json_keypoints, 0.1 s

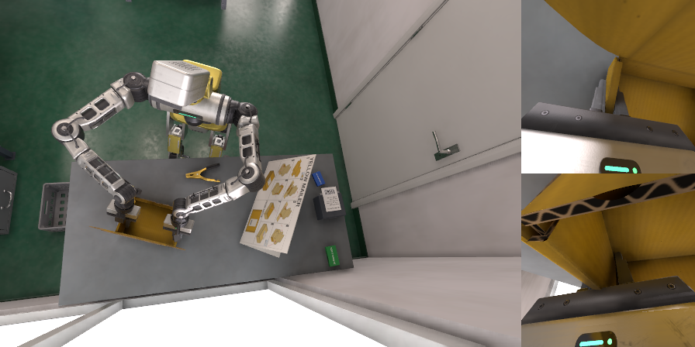R 557 -163 22, 45 -12 -88, 5 99 -11, 25. L 570 64 27, 48 -3 -88, -6 -100 0, 9. Base. Camera 630 198 1268, -32 12 -94, -18 96 19
{"right": {"points": [502.6, -149.2, 128.4, 555.7, -185.6, 24.6, 557.9, -140.7, 19.9]}, "left": {"points": [512.3, 67.5, 132.3, 568.8, 49.6, 27.0, 570.4, 79.0, 27.0]}, "base": [0.0, 0.0, 0.000]}

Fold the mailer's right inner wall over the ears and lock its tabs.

{"right": {"points": [503.6, -153.8, 111.2, 558.2, -194.0, 9.1, 560.6, -145.1, 3.1]}, "left": {"points": [513.7, 68.3, 122.9, 568.9, 50.9, 16.9, 570.8, 78.9, 16.9]}, "base": [-0.1, 0.0, 0.000]}
